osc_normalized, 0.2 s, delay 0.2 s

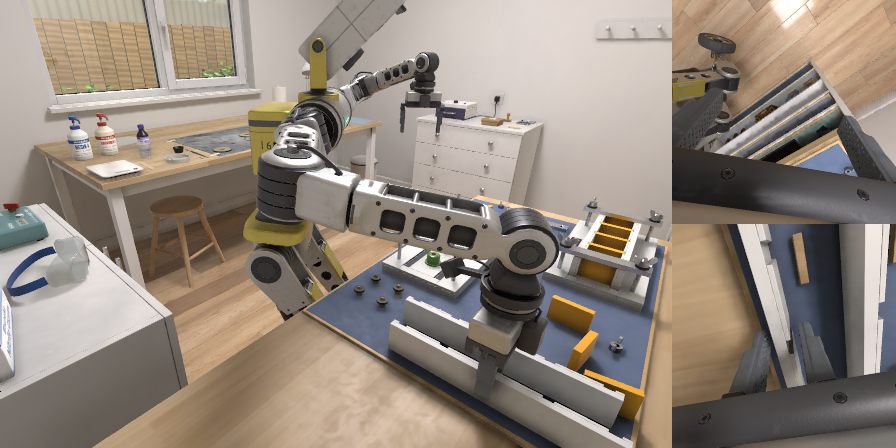R 368 -584 49, 0 0 -100, 56 83 0, 28. L 330 350 200, 0 0 -100, 100 9 0, 110. Base. Camera 207 -981 452, -11 90 -42, 99 13 1

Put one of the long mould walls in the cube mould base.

[0.000, 0.000, -0.002, 0.000, 0.000, 0.000, 0.99, 0.000, 0.000, 0.000, 0.000, 0.000, 0.000, -1.00, 0.000, 0.000, 0.000]
